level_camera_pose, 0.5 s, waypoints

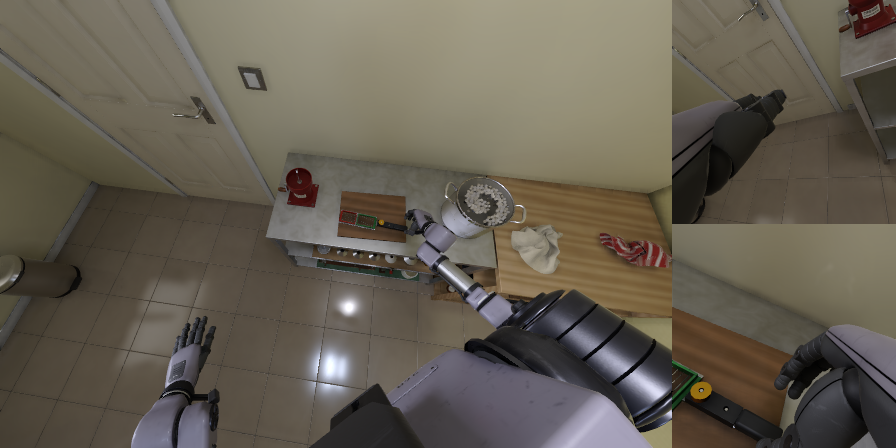R 299 874 336, -24 97 6, 20 -1 98, 47, tips 15 16 124, 23 77 125, 5 78 125, -14 78 122, -35 78 110. L -363 741 -116, 0 100 0, 40 0 -92, 28, tips 55 -104 74, 30 -143 97, 5 -150 106, -20 -144 97, -44 -120 89. Base. Head -32 69. Camera 1005, 0 93 36, 100 0 0
R575718334476597506520499598047t500500500i500500500m500500500r500500500l500500500 L409685221500600500540500408028t500500500i500500500m500500500r500500500l500500500 B500500500 E500500

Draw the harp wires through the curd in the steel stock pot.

R578710329475597506520499598047 Li500499499m500497496l499497496
